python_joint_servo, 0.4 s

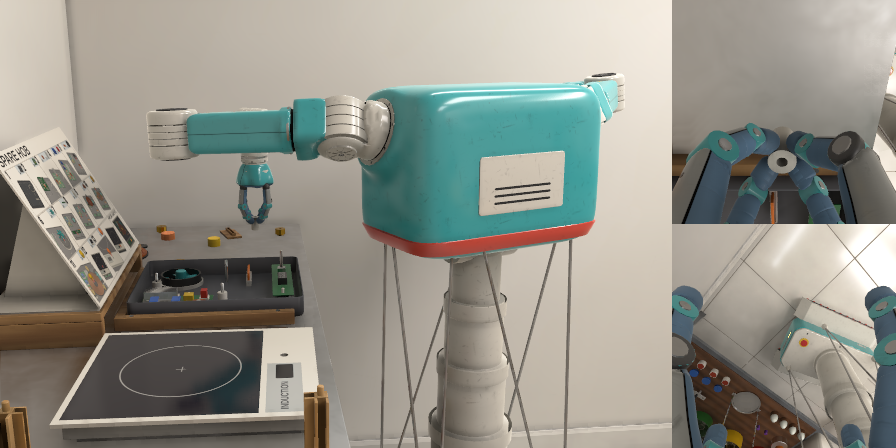R joints 71 76 -69 121 -88 83 81, 391 -302 927, -1 1 -100, -93 37 1, 126, tips 0 -73 123, 72 0 123, 0 72 123, -72 0 123. L joints 59 74 -56 118 -93 89 -10, 403 319 911, 0 0 -100, 41 -91 0, 12, tips 0 12 123, 13 0 122, 0 -14 123, -12 0 123. Torso joints 421. Base. Camera -1149 872 1296, 87 -43 -24, -44 -90 0
right.servo_j([1.242, 1.335, -1.197, 2.111, -1.535, 1.455, 1.418])
right.gripper.move(0.126)
right.move_thumb(0.000, -0.073, 0.123)
right.move_index(0.072, 0.000, 0.123)
right.move_middle(0.000, 0.072, 0.123)
right.move_ring(-0.072, 0.000, 0.123)
left.servo_j([1.029, 1.288, -0.978, 2.056, -1.631, 1.550, -0.169])
left.gripper.move(0.012)
left.move_thumb(0.000, 0.012, 0.123)
left.move_index(0.013, 0.000, 0.122)
left.move_middle(0.000, -0.014, 0.123)
left.move_ring(-0.012, 0.000, 0.123)
torso.move(0.421)
base.move(0.000, 0.000, 0.000)

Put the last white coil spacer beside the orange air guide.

right.servo_j([1.242, 1.335, -1.197, 2.112, -1.536, 1.454, 1.419])
left.servo_j([0.836, 1.637, -0.916, 2.270, -1.565, 1.373, -0.287])
left.gripper.move(0.000)
left.move_thumb(0.000, -0.001, 0.116)
left.move_index(-0.005, 0.000, 0.111)
left.move_middle(0.000, 0.006, 0.112)
left.move_ring(0.006, 0.000, 0.111)
